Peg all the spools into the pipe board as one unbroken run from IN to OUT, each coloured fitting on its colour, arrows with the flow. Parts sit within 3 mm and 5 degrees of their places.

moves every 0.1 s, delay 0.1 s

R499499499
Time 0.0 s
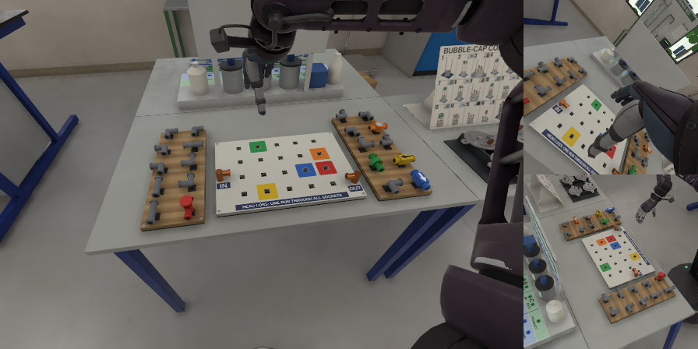C547 R498556356500600500474500597081t513490603i518589604m503590605r489590602l476588586e567511306 E485547

Rm500499500
Ri498500500m500484499r500491501l500498501
Ri496500500m500463488r500464495l502480506
Ri496500500m501452468r502446473l505455497
Ri497500500m502463463r502455456l506448474
Rm502483472l504465460
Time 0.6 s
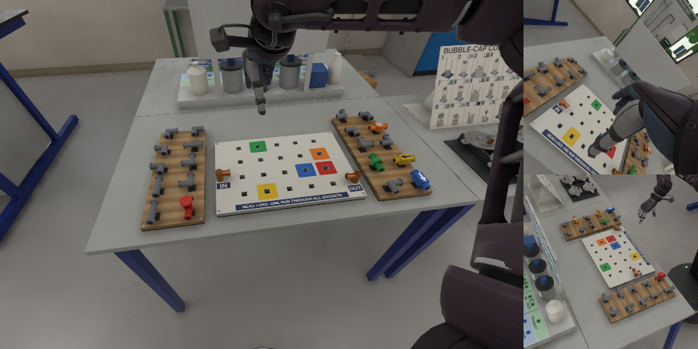C547 R498556356500600500474500597063t513490603i514589604m504541578r491537579l480545584e567511306 E485547

hold
Rm500498494l500499486
Rm500500496r500500498l501500498
Rr500500498l501500498 B505499497
B518498489
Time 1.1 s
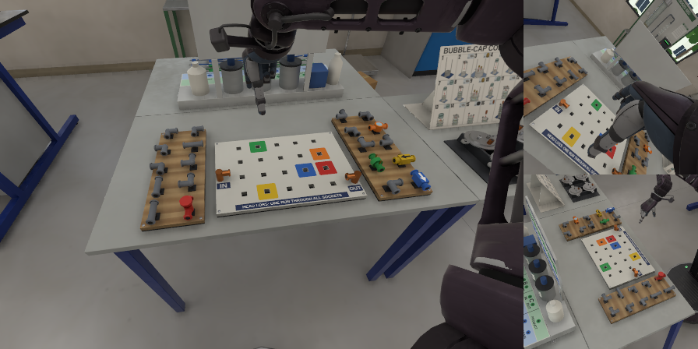C547 R498556356500600500474500597061t513489603i513589604m505537563r491533559l482532552e567511307 E485547

Rm500500499r500500498 B533496480
B544495474
Rl500501499 B546494473
Rr500501499 B541494475
B529496482
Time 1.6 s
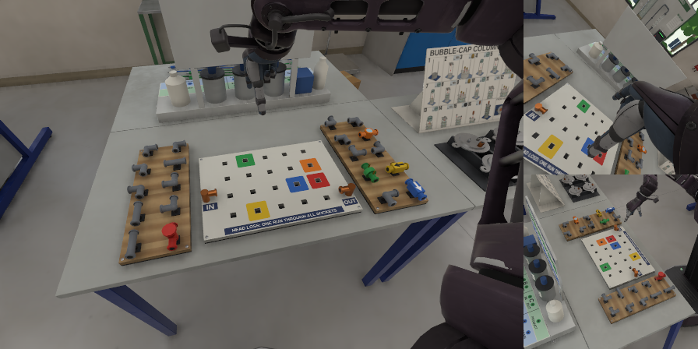C547 R498556356500600500474500597061t513489603i513589604m505537562r491533557l482533550e567511304 E485547

B513499492
R499497493
hold
hold
hold
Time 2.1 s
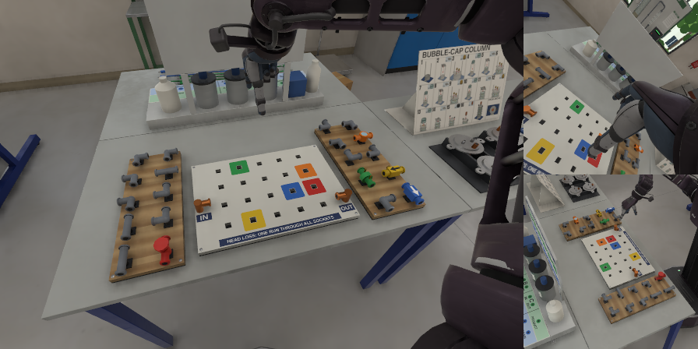C547 R498556355500600500474500597061t513489603i513589604m505537562r492534556l482533550e567511307 E485547

hold
hold
hold
hold
R498500499499501501500
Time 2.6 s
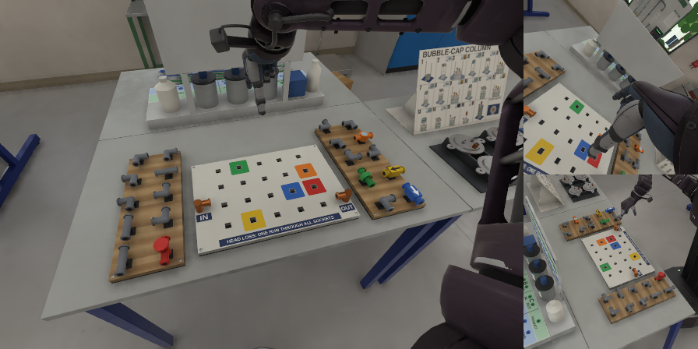C547 R498556356500600500474500597061t513489603i513589604m505537562r492534556l482533550e567511306 E485547

R495502498497503505500
R490503497494505511500
R485504496490509517500e501507504
R480504496486513522500e500508505
R475503496482517527500e501510506
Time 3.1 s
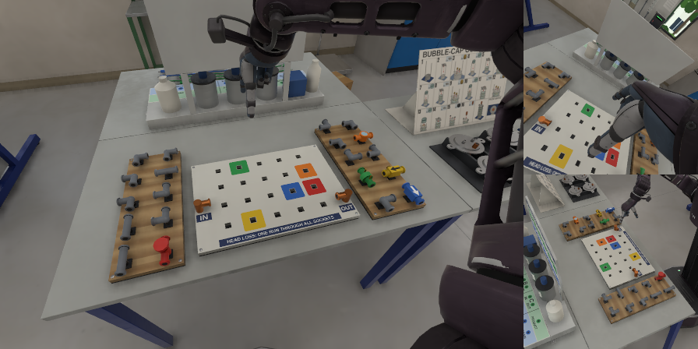C547 R493558354482598490483507598061t513489603i513589604m505537562r492534556l482533550e567513307 E485547

R472501497477521532500e502514507
R471496501472525536500e502516508
R471491505467529540500e503519508
R473487511462533543500e503520508
R477483518457536544500
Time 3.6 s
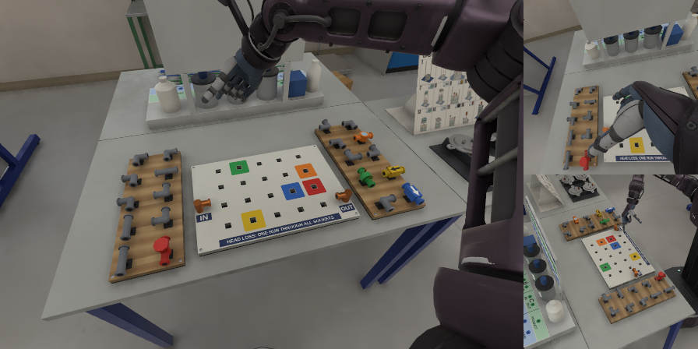C547 R475554355416548473507558581061t513489603i513589604m505537562r492534556l482533550e568522312 E485547

R485480528451538546500
R495479538446540548500
R507483547442541549500
R519490554439542551500
R532499559437541553500
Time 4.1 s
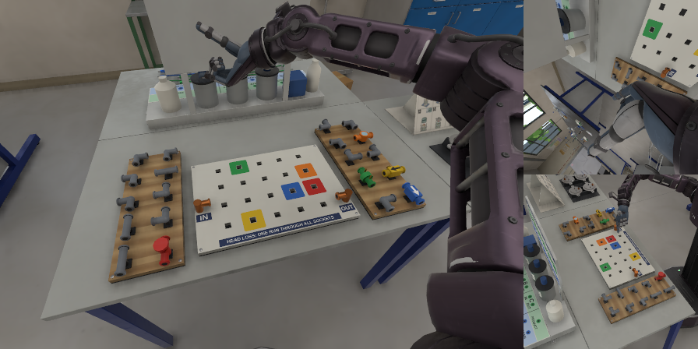C547 R473543375408473529474596510061t513489603i513589604m505537562r492534556l482533550e569532315 E485547

R544510561437540555500
R555522561436541559500
R568532558438543564500
R583540554443547569500
R596546545450552569500e511528495
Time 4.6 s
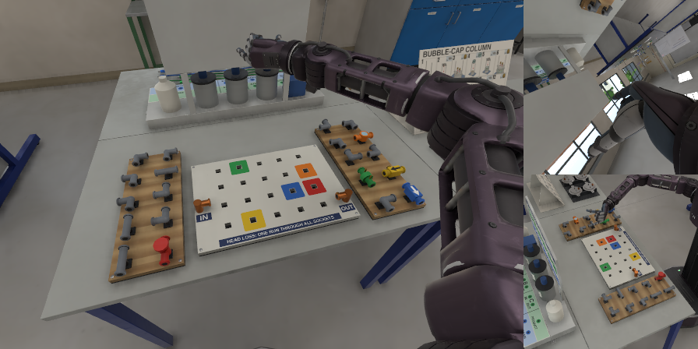C547 R504553409489498599401509490061t513489603i513589604m505537562r492534556l482533550e572545316 E485547

R601549531458553563500e511521494
R598551514465553555500
R587553497470551547500
R573552484473547540500
R562551475474543535500
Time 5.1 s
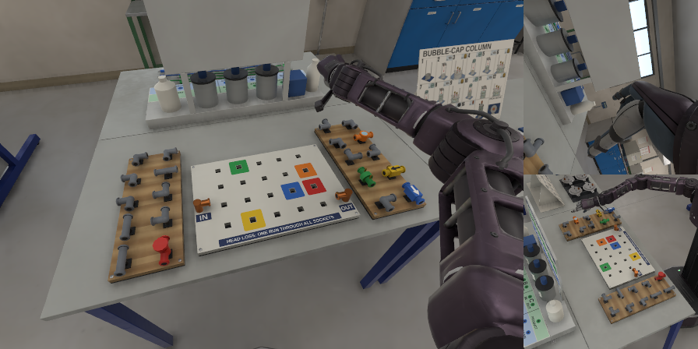C547 R556585417530579553475453585061t513489603i513589604m505537562r492534556l482533550e578558313 E485547

R548547470476538530500
R536540468479533526500
R525532469482528521500
R518525473485523516500
R511518478488517511500
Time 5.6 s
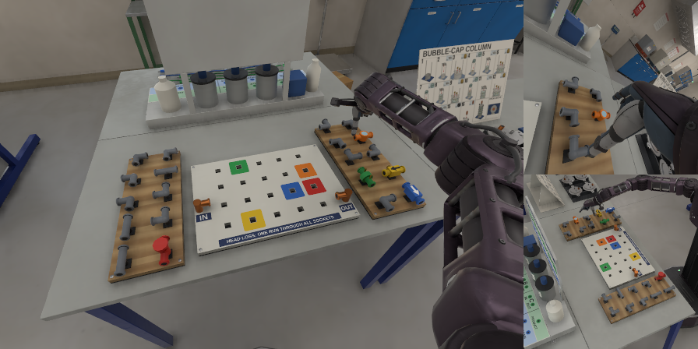C547 R574606401507599508541490591061t513489603i513589604m505537562r492534556l482533550e581561310 E485547

R506511485492511507500
R503505491496505504500
R501501496
hold
hold
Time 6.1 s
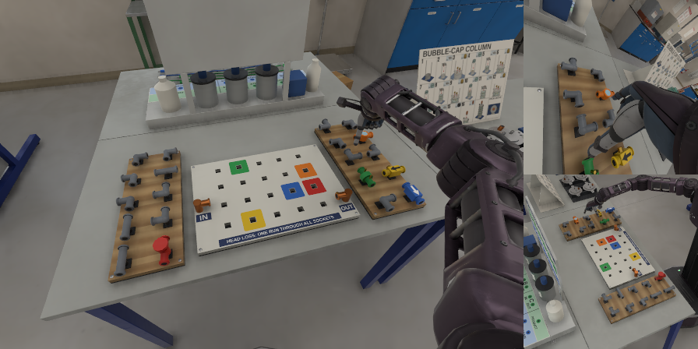C547 R576609396500600500550500587061t513489603i513589604m505537562r492534556l482533550e581562310 E485547

hold
hold
R499498498
hold
R499498498
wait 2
R499507499t500503501i500497501
R499517499t500512501i500489501
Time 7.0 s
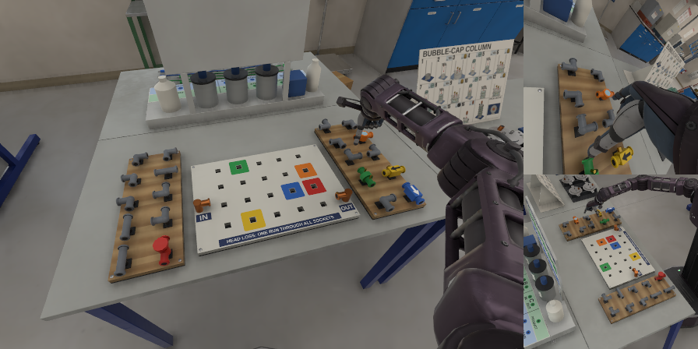C547 R575610396500600500550500587060t513490603i513588604m505537562r492534556l482533550e582562310 E485547

R499532499500501500500t500511501
R499541499t500513500i500487500
R499535498t500510500i500495500
R499520498t500505500i500494500
R499508499t500506500i500494500r500500499
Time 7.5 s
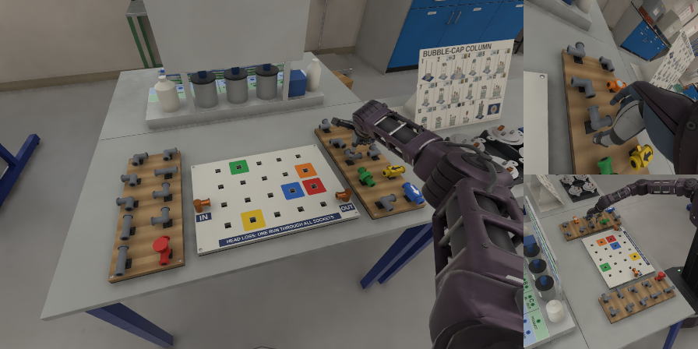C547 R576625396500600500551500586037t513506605i513574605m505537562r492534556l482533550e579569310 E485547

Rt501519498i501479498m500500498r500500498l500500499
Rt500508500i500491500m500500499r500500499l500499500
Rt499498500i499503500m500500501
Rm500500501r500500501l500500501
Rt500493500m500500501
